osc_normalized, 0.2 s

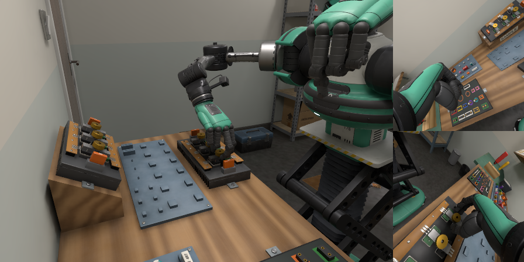R 431 -62 69, -1 1 -100, -21 98 1, 33, tips 15 23 124, 23 71 125, 6 71 126, -10 40 66, -21 39 60. L 431 242 305, 0 0 -100, -100 1 0, 0, tips 21 -44 81, 17 -48 125, 6 -43 74, -10 -40 66, -22 -38 60. Base. Camera 736 500 387, -36 -85 -38, -92 39 0

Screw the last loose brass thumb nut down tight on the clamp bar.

[0.000, -0.014, -0.001, -0.028, -0.009, 0.345, 0.34, 0.000, 0.000, 0.000, 0.000, 0.000, 0.000, 0.001, -0.018, -0.007, 0.000, 0.000, 0.000, 0.000, 0.000, 0.000, 0.000, 0.000, 0.000, 0.000, 0.000, 0.000, 1.00, 0.000, 0.000, 0.000, 0.000, 0.000, 0.000, 0.000, 0.000, 0.000, 0.000, 0.000, 0.000, 0.000, 0.000, 0.000, 0.000, 0.000, 0.000]
